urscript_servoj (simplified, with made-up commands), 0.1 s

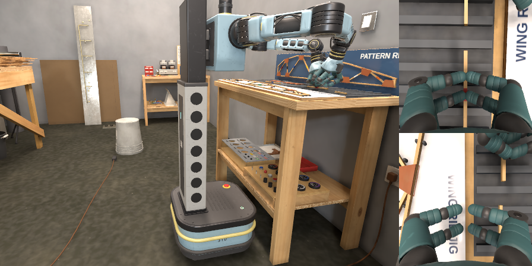R joints 96 62 -100 104 -73 72 -141, 472 -209 889, 0 34 -94, 100 0 0, 7, tips 19 -12 110, 19 12 109, -19 11 109, -19 -11 109. L joints 89 0 -95 54 -75 69 -129, 549 -95 871, 0 -34 -94, -100 0 0, 0, tips 19 7 109, 19 -6 109, -19 -7 109, -19 7 109. Torso joints 623. Base. Camera -364 -1180 998, 23 93 -28, 97 -24 0
right: servoj([1.6771, 1.0776, -1.7394, 1.8147, -1.2719, 1.2531, -2.4629])
right: rq_move(238)
right: set_thumb([0.019, -0.012, 0.110])
right: set_index([0.019, 0.012, 0.109])
right: set_middle([-0.019, 0.011, 0.109])
right: set_ring([-0.019, -0.011, 0.109])
left: servoj([1.5549, 0.0065, -1.6647, 0.9483, -1.3146, 1.2015, -2.2529])
left: rq_move(255)
left: set_thumb([0.019, 0.007, 0.109])
left: set_index([0.019, -0.006, 0.109])
left: set_middle([-0.019, -0.007, 0.109])
left: set_ring([-0.019, 0.007, 0.109])
set_torso([0.623])
set_base([0.000, 0.000, 0.0000])

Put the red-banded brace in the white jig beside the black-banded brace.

right: servoj([1.6682, 1.0011, -1.7327, 1.7803, -1.2791, 1.2361, -2.4204])
right: set_middle([-0.019, 0.012, 0.109])
right: set_ring([-0.019, -0.012, 0.109])
left: servoj([1.5977, 0.1647, -1.6686, 1.1679, -1.3268, 1.1925, -2.1430])
left: set_thumb([0.019, 0.005, 0.108])
left: set_index([0.019, -0.005, 0.107])
left: set_middle([-0.019, -0.004, 0.107])
left: set_ring([-0.019, 0.004, 0.107])
set_base([0.000, 0.000, 0.0001])
